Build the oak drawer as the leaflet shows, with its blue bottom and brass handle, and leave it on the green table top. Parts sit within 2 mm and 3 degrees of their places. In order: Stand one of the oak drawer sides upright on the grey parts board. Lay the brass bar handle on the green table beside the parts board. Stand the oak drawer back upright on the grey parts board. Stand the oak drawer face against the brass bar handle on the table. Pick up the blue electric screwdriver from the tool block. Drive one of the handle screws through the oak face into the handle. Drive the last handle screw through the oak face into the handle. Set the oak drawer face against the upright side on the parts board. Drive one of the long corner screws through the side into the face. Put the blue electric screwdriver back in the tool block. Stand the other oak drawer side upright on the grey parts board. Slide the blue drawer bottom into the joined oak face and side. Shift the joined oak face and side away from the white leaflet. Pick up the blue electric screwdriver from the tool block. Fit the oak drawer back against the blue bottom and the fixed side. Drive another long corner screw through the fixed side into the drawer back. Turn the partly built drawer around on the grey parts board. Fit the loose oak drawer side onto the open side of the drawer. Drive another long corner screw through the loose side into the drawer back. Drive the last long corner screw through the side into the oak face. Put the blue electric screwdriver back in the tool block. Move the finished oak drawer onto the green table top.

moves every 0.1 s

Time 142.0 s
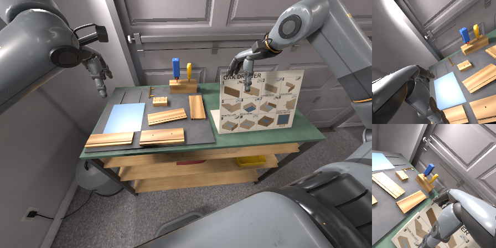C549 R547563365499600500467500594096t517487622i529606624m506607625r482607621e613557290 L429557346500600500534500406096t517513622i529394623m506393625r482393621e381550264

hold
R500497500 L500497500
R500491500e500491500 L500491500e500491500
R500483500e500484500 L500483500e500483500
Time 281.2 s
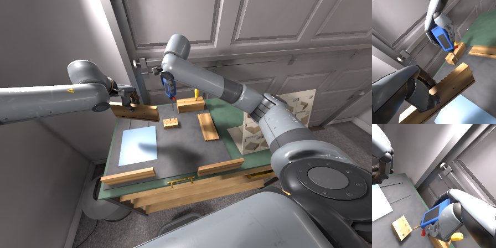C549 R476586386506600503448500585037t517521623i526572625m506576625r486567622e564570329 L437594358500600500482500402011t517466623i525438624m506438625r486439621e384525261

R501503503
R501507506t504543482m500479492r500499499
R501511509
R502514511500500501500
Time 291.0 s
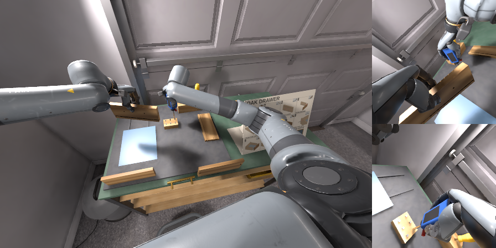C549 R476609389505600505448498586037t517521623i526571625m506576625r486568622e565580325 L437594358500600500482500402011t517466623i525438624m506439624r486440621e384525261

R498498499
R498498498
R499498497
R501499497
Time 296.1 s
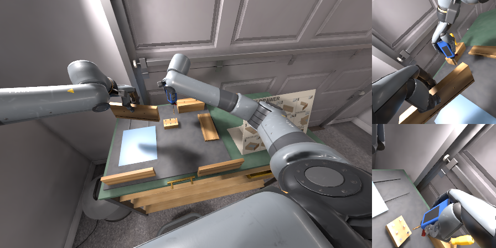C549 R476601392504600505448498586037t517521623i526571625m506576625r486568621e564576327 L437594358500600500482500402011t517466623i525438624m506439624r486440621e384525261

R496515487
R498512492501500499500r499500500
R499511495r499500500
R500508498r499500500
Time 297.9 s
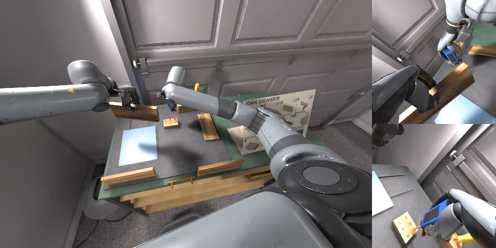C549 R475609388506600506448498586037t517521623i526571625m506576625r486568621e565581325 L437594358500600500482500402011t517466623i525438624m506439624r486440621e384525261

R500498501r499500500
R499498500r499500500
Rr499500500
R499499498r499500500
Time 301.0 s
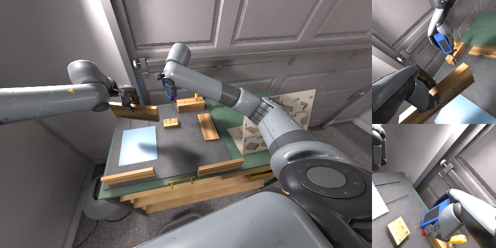C549 R476593391504600505448498585037t517521623i526571625m506576625r486568621e564573328 L437594358500600500482500402011t517466623i525438624m506439624r486440621e384525261

R502512510499500501500r498500500
R502508507r498500500
R502505505r498500500
Rr498500500
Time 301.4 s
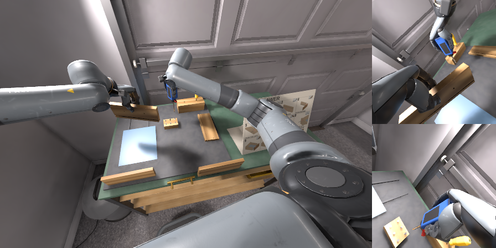C549 R477597395503600504448498585037t517521623i526571625m506576625r486568621e563575328 L437594358500600500482500402011t517466623i525438624m506439624r486440621e384525261

Rr498500500
Rr498500500
R500498499r498500500
Rr498500500
Rr498500500
Rr498500500
Rr498500500
Rr498500500
Rr498500500
R500502496r498500500
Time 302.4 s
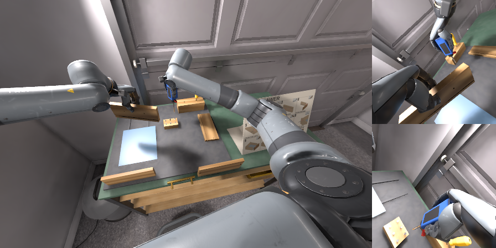C549 R477597395503600504448498586037t517521623i526571625m506576625r486568621e563575328 L437594358500600500482500402011t517466623i525438624m506439624r486440621e384525261

R499506492502500499500r498500500
R498511488503500498500r498500500
R498514486504500498500r498500500
R498515488r498500501
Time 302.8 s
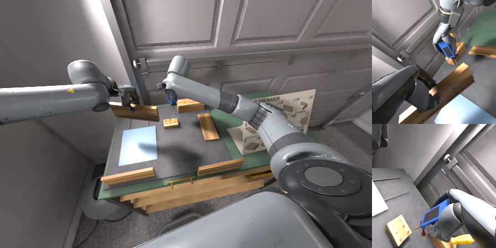C549 R476601392505600507448497586037t517521623i526571625m506576625r486568621e565578326 L437594358500600500482500402011t517466623i525438624m506439624r486440621e384525261

R499513492502500499500r498500501
R499510496r498500500
R500508498r498500500
R500505499r498500500
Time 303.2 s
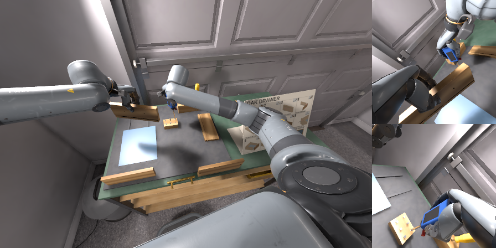C549 R476608389506599509448495585037t517521623i526571625m506576625r486568622e566580325 L437594358500600500482500402011t517466623i525438624m506439624r486440621e384525261

R500503499r498500500
R500503499r498500500
R499503500r498500500
R499502500r498500500
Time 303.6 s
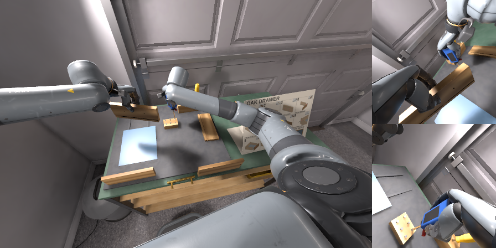C549 R475609389506599509448495585037t517521623i526571625m506576625r486568622e565581325 L437594359500600500482500402011t517466623i525438624m506439624r486440621e384525261

R499501499r498500500
R501501497r498500500
R502501498r498500500
R503501500r498500500
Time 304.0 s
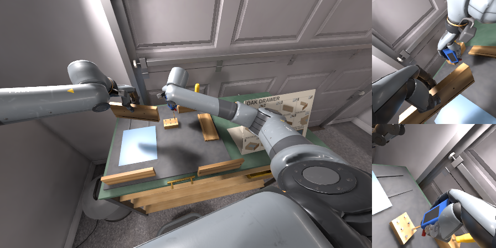C549 R475609389506599510448495585037t517521623i526571625m506576625r486568622e566581325 L437594359500600500482500402011t517466623i525438624m506439624r486440621e384525261

R503501501r498500500
R502501501r498500500
R501501502r498500500
R500501502r498500500
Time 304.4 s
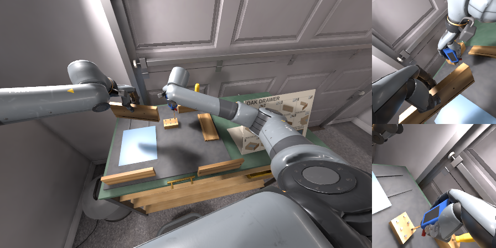C549 R476608389506599510448495585037t517521623i526571625m506576625r486568622e566581325 L437594359500600500482500402011t517466623i525438624m506439624r486440621e384525261

R499501501r498500500
R499501500r498500500
R499501499r498500500
R500501499r498500500 Lt507459478i498526487r500506498
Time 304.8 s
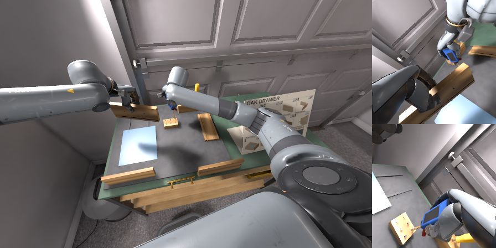C549 R476609390506599509448495585037t517521623i526571625m506576625r486568622e565581325 L437594359500600500482500402011t517466623i525438624m506439624r486440621e384525261

Rr498500500
R501501499r498500500
Rr498500500
Rr498500500
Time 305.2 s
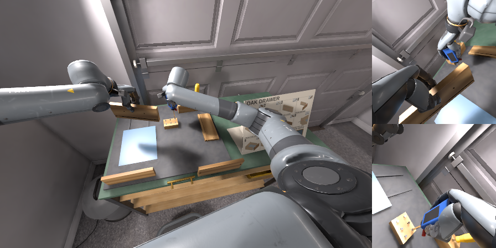C549 R476609389506599510448495585037t517521623i526571625m506576625r486568621e566581325 L437594359500600500482500402011t517466623i525438624m506439624r486440621e384525261

Rr498500500
Rr498500500
R500502500r498500500
R500503500r498500500
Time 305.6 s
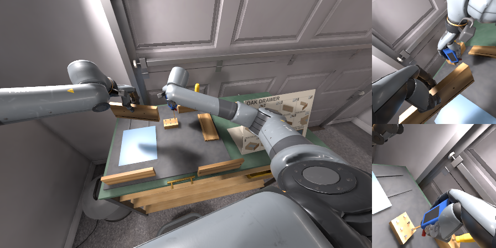C549 R476609389506599510448495585037t517521623i526571625m506576625r486568621e566581325 L437594359500600500482500402011t517466623i525438624m506439624r486440621e384525261

Rr498500500
Rr498500500
Rr498500500
Rr498500500
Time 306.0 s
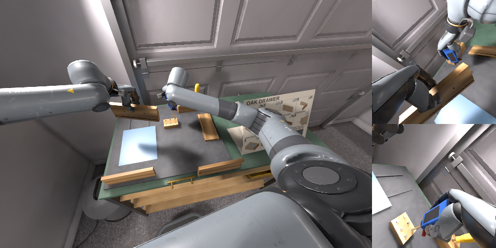C549 R476609389506599510448495585037t517521623i526571625m506576625r486568621e565581325 L437594359500600500482500402011t517466623i525438624m506439624r486440621e384525261

Rr498500500
R501501500r498500500
Rr498500500
Rr498500500
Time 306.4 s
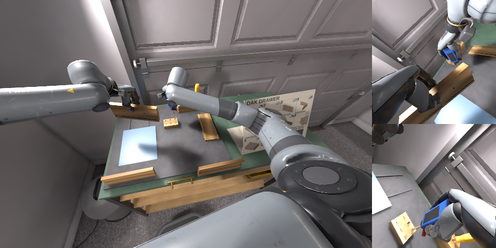C549 R476609389506599510448495585037t517521623i526571625m506576625r486568621e566581325 L437594359500600500482500402011t517466623i525438624m506439624r486440621e384525261

Rr498500500
Rr498500500
Rr498500500
R500500500r498500500
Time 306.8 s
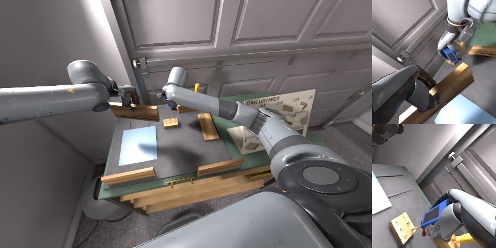C549 R476609389506599510448495585037t517521623i526571625m506576625r486568621e566581325 L437594359500600500482500402011t517466623i525438624m506439624r486440621e384525261

R500498500t507542483r498500500
R500494500r498500500
R500488500r498500501
R500480499t504543483i498470488m500480491r500498500
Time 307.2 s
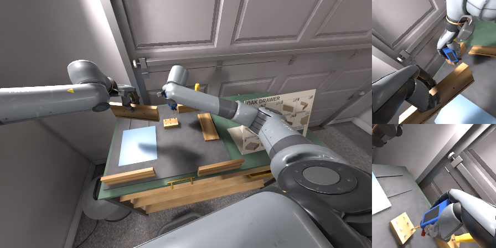C549 R476607389506599509448495585037t518520623i526571625m506576625r486568621e565580325 L437594358500600500482500402011t517466623i525438624m506439624r486440621e384525261

R500473497
R501466494e501484506
R502460492
R502463492
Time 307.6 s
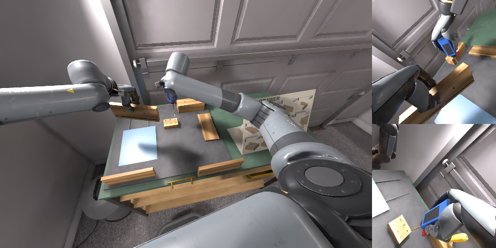C549 R476594387506599509448495585037t516521623i526571625m506576624r486568622e566575327 L437594359500600500482500402011t517466623i525438624m506439624r486440621e384525261

R501471492
R501482495
R500491497
R500497499
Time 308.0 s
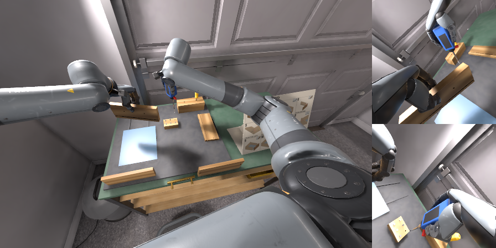C549 R477586385506599509448495585037t516521623i526571625m506576624r486568622e565572328 L437594359500600500482500402011t517466623i525438624m506439624r486440621e384525261

hold
hold
hold
hold
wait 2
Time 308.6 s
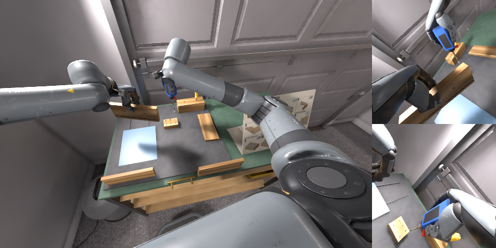C549 R476586385506599509448495585037t516521623i526571625m506576624r486568622e565572328 L437594358500600500482500402011t517466623i525438624m506439624r486440621e384525261

hold
B497500500
B486500500
B470500500
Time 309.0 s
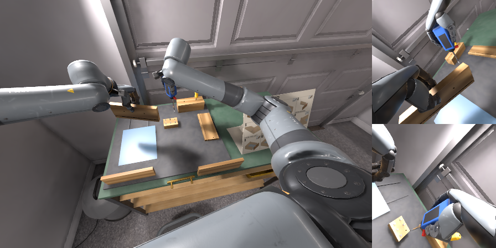C549 R477586385506599509448496585037t516521623i526571625m506576624r486568622e566572326 L437594358501600499482499402011t517466623i525438624m506439624r486440621e384525259

Rt507543483m500479492r499500500 B456500501
B448500502
B446500502
B451500501
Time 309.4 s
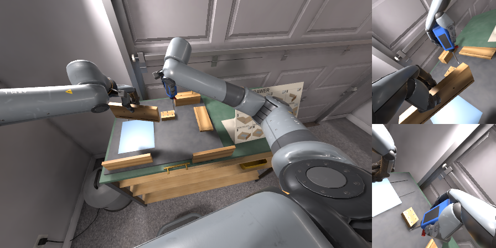C549 R477586384506599509448495585037t517520623i526571625m506576624r486568622e567571326 L438594357500600500482500402011t517466623i525438624m506439624r486440621e384525258

B462500501
B477500500
hold
hold
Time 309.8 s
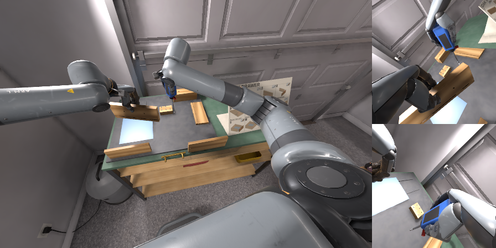C549 R476586385506599510448495585037t517520623i526571625m506576624r486568622e565572329 L437593359500600500482500402011t517466623i525438624m506439624r486440621e383525262

hold
hold
hold
hold
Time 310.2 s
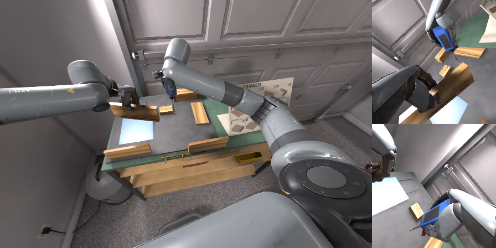C549 R476586385506599509448495585037t517520623i526571625m506576624r486568622e565572328 L437594359500600500482500402011t517466623i525438624m506439624r486440621e384525261

hold
hold
hold
hold
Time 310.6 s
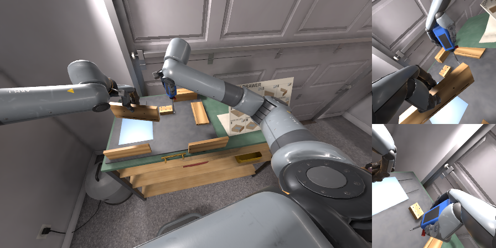C549 R476586385506599509448495585037t517520623i526571625m506576624r486568622e565572327 L437594358500600500482500402011t517466623i525438624m506439624r486440621e384525260

R505499495504501501500
R508502494508502501500
R513507490512502502500
R517509487517502503500
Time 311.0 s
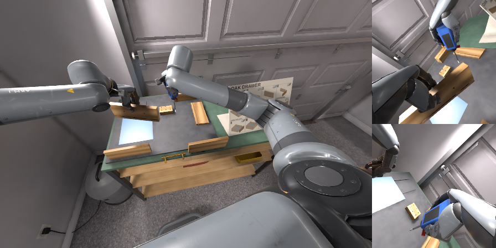C549 R479587384504598520450485585037t517520623i526571625m506576624r486568622e571574325 L437594358501600500482500402011t517466623i525438624m506439624r486440621e384525261

R520511481520502503500
R519511477521502502500
R517512475521501502500
R513513475521499501500
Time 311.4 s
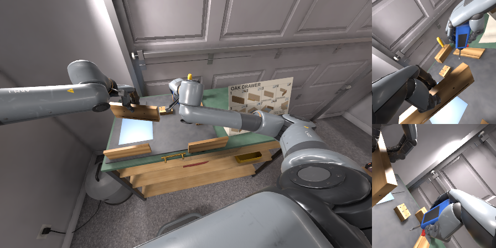C549 R487592376501588548454458578037t517520623i526571625m506576624r486568622e584581315 L437594359500600500482500402011t517466623i525438624m506439624r486440621e383525261

R511513475520498500500
R510513474519497500500
R509513472518497499500e519507478
R508513470518496499500e516505479
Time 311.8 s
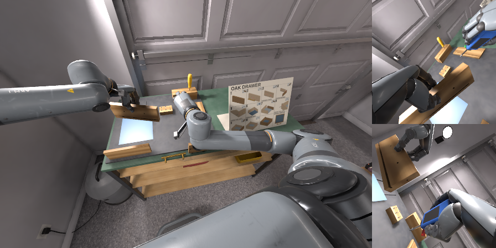C549 R492598366499571571451438561037t517520623i526571625m506576624r486568622e594586304 L437594358501600500482500402011t517466623i525438624m506439624r486440621e384525261

R507513469518496499500e515505479
R506514468518495499500e512505480 Lt505459477m500513494r499505498
R504515466518494498500e511504483
R504517464517494498500e509503485
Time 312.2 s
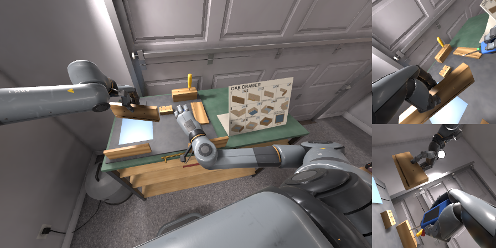C549 R494603352494549587447425539037t517520623i526571625m506576624r486568622e599588296 L437594358500600500482500402011t517466623i525438624m506439624r486440621e384525261

R504518462517494498500e506503487
R504520460518493497500
R503522457519493497500
R503523455518492497500
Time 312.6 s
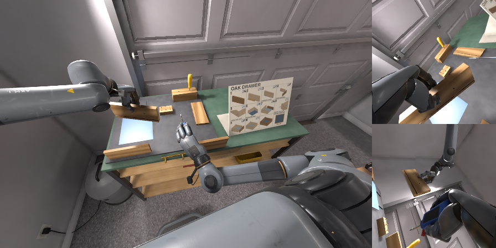C549 R495611336486525596441420513037t517520623i526571625m506576624r486568622e601590290 L437594359500600500482500402011t517466623i525438624m506439624r486440621e384525261

R503525453518492497500 L502501499501501499500
R503527451517493496500 L504504497502503497500
R502530450516493496500 L509510494504505494500
R502532449515494496500e490518491 L516516490506508490500
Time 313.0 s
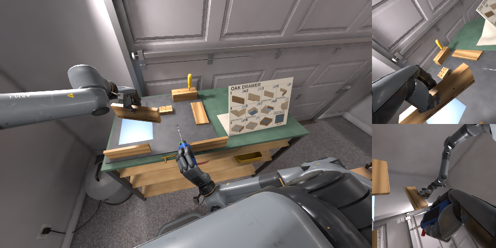C549 R496622315476502597437423486037t517520623i526571625m506576624r486568622e600596285 L439596358505600503478504403011t516466623i525438624m506439624r486440621e382527260

R504534448513495495500 L524522486507511487500
R505536449511497494500 L532524482508512485500
R506539452508500494500 L537523478507509486500
R508541454505502493500 L540523474505506488500
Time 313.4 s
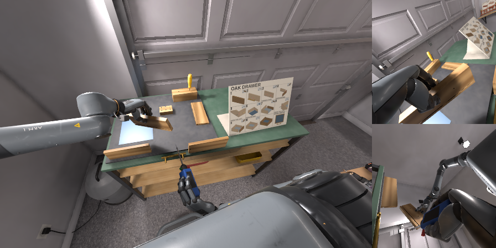C549 R498638293471489595433432471037t517520623i526571625m506576624r486568622e595605278 L453606351525596511466519408011t516466623i525438624m506439624r486439621e377540256

R510541457502505492500 L541524472502502492500
R511539462500507492500 L540524471500497496500
R510534471499507493500 L537524471498492499500
R508525480498506495500 L532525472496488502500e510538509
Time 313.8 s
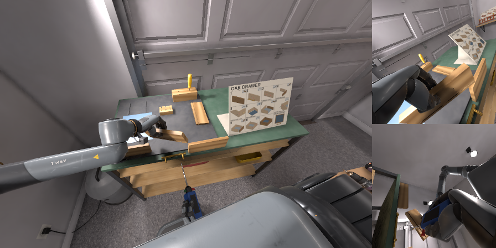C549 R503655277478490597423440476037t518520623i526571625m506576624r486568622e590612266 L470616339531594512470522407011t516466623i525438624m506439624r486439621e377560257

R505515489498504497500t504543483 L527525474494486505500
R502506495498502498500 L522525476493484507500
L517525477492482509500
R500500500 L513525479492481511500
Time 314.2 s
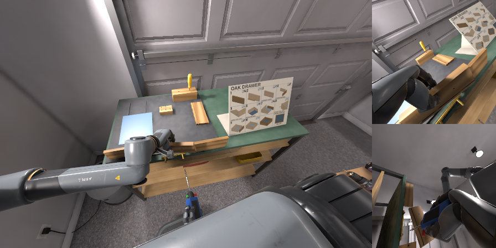C549 R504659274481493598421442480037t517520623i526571625m506576624r486568622e589614262 L478626330521597510489512401011t516466623i525438624m506439624r486439621e385573264

L509523481492482511500
L507520484492484510500t507459477i498526488r499505498e528515522
L504516488494488508500e522509517
L502510493496492506500
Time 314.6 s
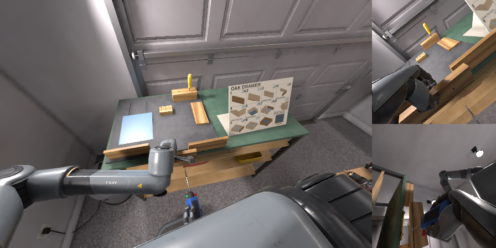C549 R504659274481493598421442481037t516520623i526571625m506576624r486568622e589614262 L482635322506600502513501401011t517466623i525438624m506439624r486439621e396580273

L500505496
L500501499499499501500
hold
L500499500
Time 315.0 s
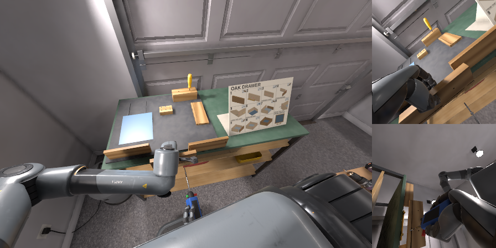C549 R504659274481493598421442481037t516520623i526571625m506576624r486568622e589614262 L482638321502600499518499402011t517466623i525438624m506439624r486439621e398581274

hold
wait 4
L500503500
L500507501500501500500
Rt506543483 L499512502499502500500
